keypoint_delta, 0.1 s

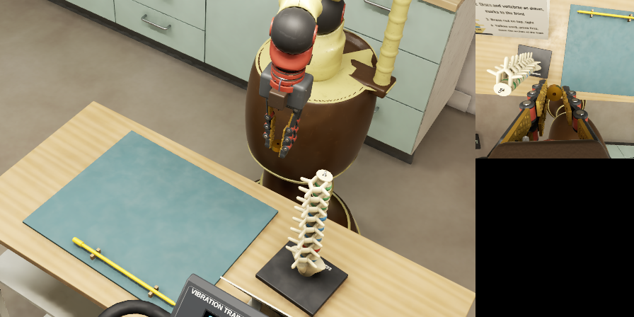R 135 1012 1041, -1 100 1, -90 -1 44, 24. Base. Camera 1417, 4 72 70, 100 -5 0

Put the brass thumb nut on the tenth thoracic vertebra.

R550487477491500504509501494 B500500500
